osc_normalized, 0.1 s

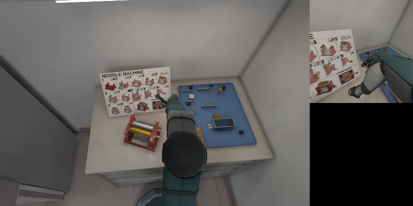R 536 -346 198, 49 21 -85, 19 -97 -13, 51, tips 15 2 124, 16 92 125, 6 43 74. Base. Camera 155 -3 1012, 43 -31 -85, -58 -82 0

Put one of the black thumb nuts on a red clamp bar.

[0.003, 0.003, 0.000, 0.000, 0.000, 0.000, -0.07, 0.000, 0.000, 0.000, 0.000, 0.000, 0.000, 0.000, 0.000, 0.000, 0.000, 0.000, -0.005]
